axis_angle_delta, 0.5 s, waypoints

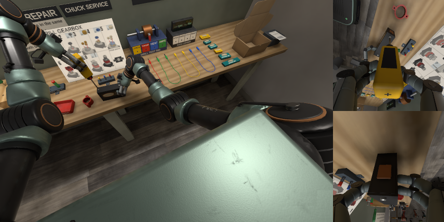R 681 16 55, 23 57 -79, -96 25 -10, 37, tips 0 -32 131, 12 22 130, -12 22 130. L 702 118 268, 12 -35 -93, 94 33 -1, 36, tips 0 27 145, 12 -26 146, -12 -26 146. Base. Camera 113 -29 649, 44 -22 -87, -45 -89 0

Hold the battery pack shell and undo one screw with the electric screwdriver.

right position: 0.1 0.0 0.0; rotation: -0.31 -0.85 -0.42 0.1; gripper: 2.2; thumb: 0.0 1.3 -0.5; index: 0.0 -0.9 -0.4; middle: 0.0 -1.1 -0.5
left position: -0.2 -1.2 1.8; rotation: 0.04 0.62 -0.78 0.6; gripper: 2.1; thumb: 0.0 -2.5 -0.9; index: 0.0 2.1 -0.7; middle: 0.0 2.1 -0.8
